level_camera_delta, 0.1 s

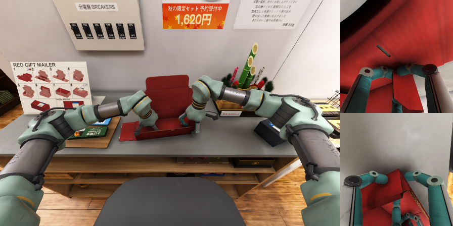R 110 471 405, -9 100 1, -77 -6 -63, 39, tips 0 -28 133, 26 14 142, -21 13 128. L -97 496 444, 8 94 34, -99 11 -5, 3, tips 0 10 130, 1 -8 131, -10 -4 133. Base. Head 0 42. Camera 498, 0 67 74, 100 0 0

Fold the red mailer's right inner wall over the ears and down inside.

R507509495497500502483t500502499i496499498m508495496 L500516498499501500497t500494499i499509495m510504494 B500500500
